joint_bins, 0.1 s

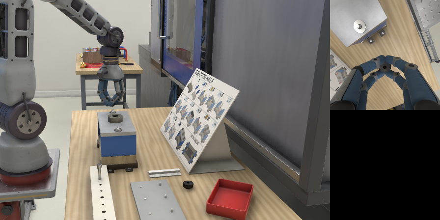R joints -32 -2 127 0 55 -118, 615 189 993, 0 0 -100, -86 52 0, 0, tips 20 -6 146, 18 7 146, -18 8 145, -18 -9 146. Torso joints 322. Base. Camera 504 -1166 1353, 23 93 -28, 97 -23 2

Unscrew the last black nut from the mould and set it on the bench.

127 136 133 129 115 150 0 128 128 128 128 128 128 128 128 128 128 128 128 128 128 128 128
